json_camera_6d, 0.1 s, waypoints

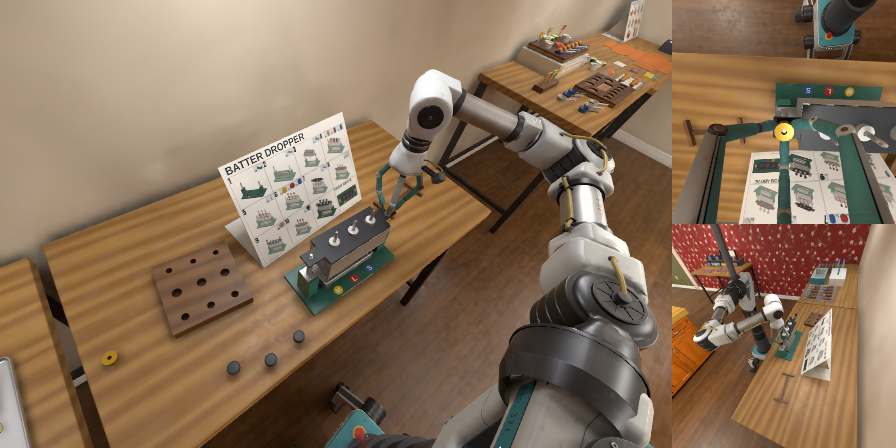R 140 -44 804, -14 61 78, -97 8 -23, 24, tips 0 -19 199, 17 9 199, -15 9 199. Base. Camera 1627, 13 -62 -78
{"arm": {"position": [0.140, -0.044, 0.804], "rotation": [0.204, 0.786, -0.584, -0.970, 0.080, -0.232], "gripper": 0.024, "thumb": [0.000, -0.019, 0.199], "index": [0.017, 0.009, 0.199], "middle": [-0.015, 0.009, 0.199]}, "base": [0.000, 0.000, 0.000]}

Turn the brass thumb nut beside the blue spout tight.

{"arm": {"position": [0.141, -0.044, 0.803], "rotation": [0.016, 0.786, -0.618, -0.991, -0.071, -0.116], "gripper": 0.010, "thumb": [0.000, -0.009, 0.196], "index": [0.002, 0.002, 0.194], "middle": [-0.004, 0.000, 0.195]}, "base": [0.000, 0.000, 0.000]}
